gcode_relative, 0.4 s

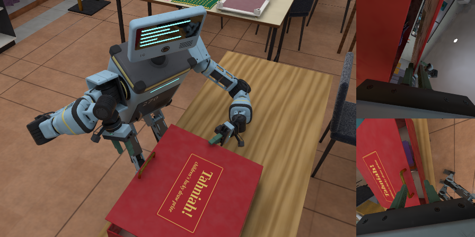R 399 -371 1094, 26 13 -96, -87 -39 -29, 44. L 496 -1 966, 10 -99 7, 19 9 98, 14. Base. Camera 1200 -773 2056, -57 47 -67, 64 77 0

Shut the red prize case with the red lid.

T1 G91 G1 X24.1 Y32.7 Z-11.8 A-0.5 B1.0 C0.0 S43.7
T2 G91 G1 X0.0 Y0.0 Z0.0 A0.0 B0.0 C0.0 S13.1
